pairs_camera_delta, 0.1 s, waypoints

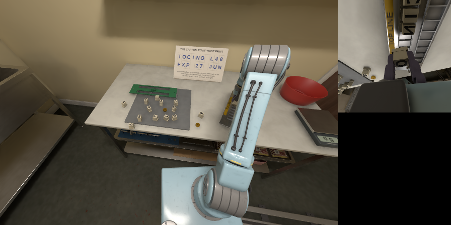R 419 -82 779, -1 63 78, 94 27 -21, 25. Base. Camera 1451, 0 -63 -78

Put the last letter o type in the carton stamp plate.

position x=+14 y=+0 z=+5 rotation rx=+0.5 ry=+2.7 rz=+3.2 grip=-25 | base forward=+0 left=+0 turn_left=+0.0
